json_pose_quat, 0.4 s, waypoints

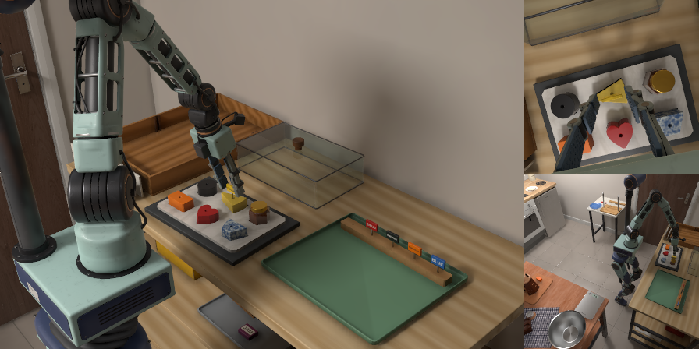R 449 165 90, 26 0 -97, 6 -100 2, 50. Base. Camera -410 -1037 947, 55 68 -49, 76 -65 -5
{"arm": {"position": [0.449, 0.165, 0.090], "rotation": [0.005, 0.991, 0.030, 0.131], "gripper": 0.050}, "base": [0.000, 0.000, 0.000]}

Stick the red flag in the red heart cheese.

{"arm": {"position": [0.450, 0.151, 0.130], "rotation": [0.004, 0.990, 0.028, 0.135]}, "base": [0.000, -0.001, 0.001]}
